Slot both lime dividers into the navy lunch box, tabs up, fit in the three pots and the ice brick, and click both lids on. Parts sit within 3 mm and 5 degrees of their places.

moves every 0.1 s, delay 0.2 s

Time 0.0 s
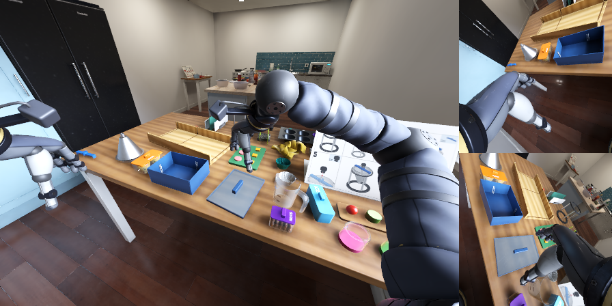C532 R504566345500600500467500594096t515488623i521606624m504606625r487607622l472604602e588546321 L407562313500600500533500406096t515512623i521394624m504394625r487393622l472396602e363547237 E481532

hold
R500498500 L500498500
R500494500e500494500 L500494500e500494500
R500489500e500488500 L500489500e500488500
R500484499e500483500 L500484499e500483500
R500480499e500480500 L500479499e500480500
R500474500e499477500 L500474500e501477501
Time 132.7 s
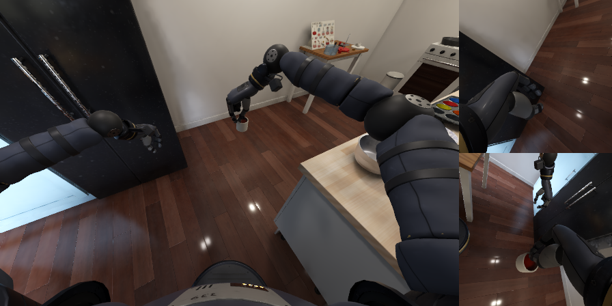C549 R502591367500600500400500497000t516540624i517553625m506545563r490543556l478541551e578551312 L420618357500600499486499401017t515469624i524438625m506437625r490460566l478461559e365566269 E500549

hold
L501500501
hold
hold
hold
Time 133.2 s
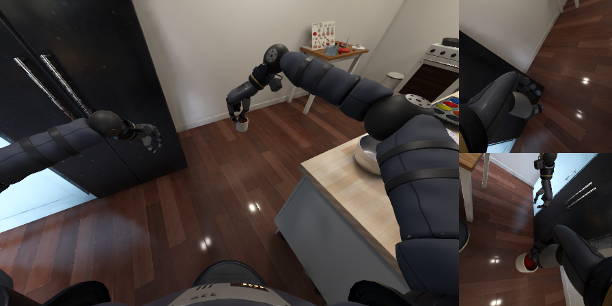C549 R502591367500600501400500497000t516540624i517553625m506545563r490543556l478541551e578551313 L420618357500600500486500401017t515469624i524438625m506437625r490460566l478461559e365566270 E500549

B501500501
B503500504
B507500510
B512500518
B516500527
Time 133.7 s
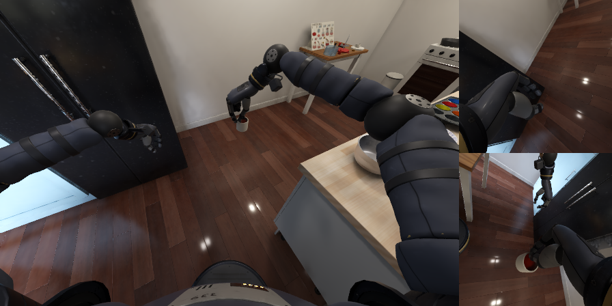C549 R502591367500600501400500497000t516540624i517553625m506545563r490543556l478541551e579551313 L420617357500600500486500401017t515469624i524438625m506437625r490460566l478461559e365566271 E500549

R498501502 L499501501 B520501534
L498501500 B524501540
B528502546
R500500500 B532502553
R499500500 B536503558
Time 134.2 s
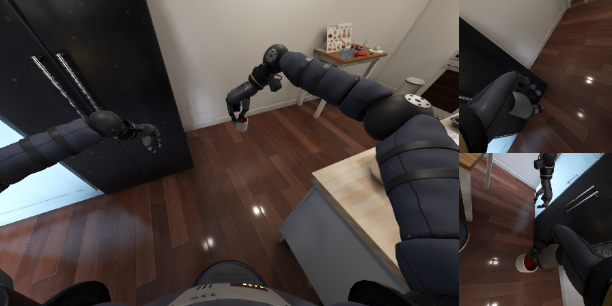C549 R502591367500600501400500497000t516540624i517553625m506545563r490543556l478541551e578551313 L420617357500600500486500401017t515469624i524438625m506437625r490460566l478461559e365566270 E500549

B540503562
B543504565
L498500500 B546504568
B549505571
B552505573
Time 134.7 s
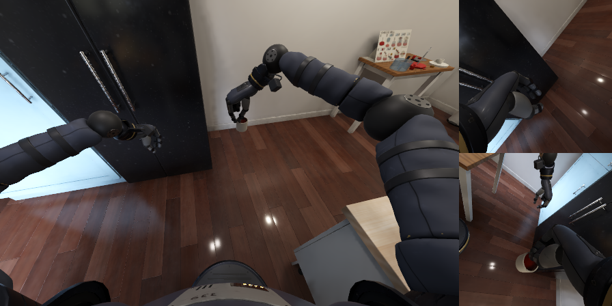C549 R502591367500600501400500497000t516540624i517553625m506545563r490543556l478541551e578551313 L420617357500600500486500401017t515469624i524438625m506437625r490460566l478461559e365566270 E500549

B554506575
R498500501 B557506577
L499501500 B559506578
B560506578
B561506580
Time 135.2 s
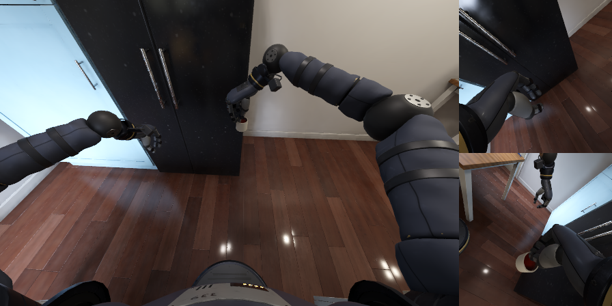C549 R502591367500600501400500497000t516540624i517553625m506545563r490543556l478541551e578551313 L419617357500600500486500401017t515469624i524438625m506437625r490460566l478461559e364566270 E500549

B562506581
B563506582
B564507583
B564507584
B564506583
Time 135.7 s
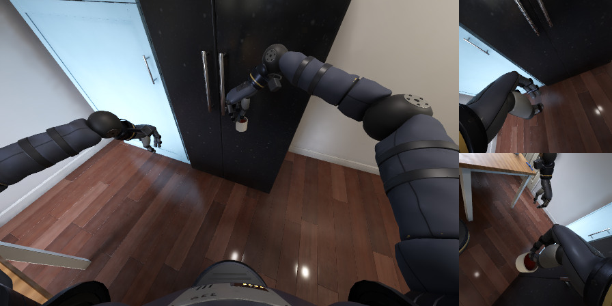C549 R502591367500600501400500497000t516540624i517553625m506545563r490543556l478541551e578551313 L419617357500600500486500401017t515469624i524438625m506437625r490460566l478461559e364566270 E500549

B563506581
B563506582
B562506581
B561506578
B559505575
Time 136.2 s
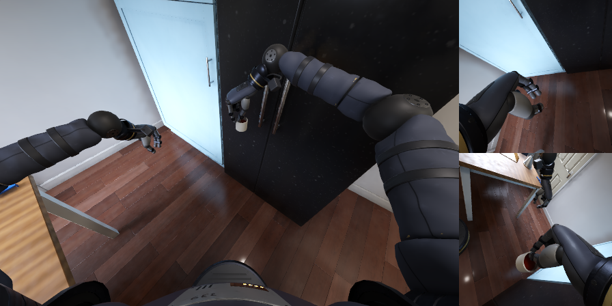C549 R502591367500600500400500497000t516540624i517553625m506545563r490543556l478541551e578551313 L419617357500600500486500401017t515469624i524438625m506437625r490460566l478461559e364566269 E500549

B557505572
B555505569
B553504567
B550504561
R500499499 B548503558
